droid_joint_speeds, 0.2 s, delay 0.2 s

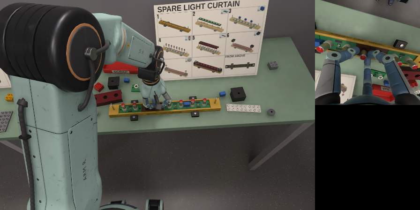R joints 20 21 113 5 38 -96, 401 -151 43, 0 0 -100, 29 96 0, 16, tips 0 -30 147, 7 4 147, -8 4 147. Torso joints 253. Base. Camera -29 -196 722, 53 5 -85, -3 -100 -7

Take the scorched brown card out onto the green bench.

[0.00, 0.00, 0.00, 0.00, -0.01, 0.00, 0.89, 0.000, 0.000, 0.000, 0.000, 0.000, 0.000, 0.000, 0.000, 0.000, 0.000, 0.000, 0.000, 0.00]
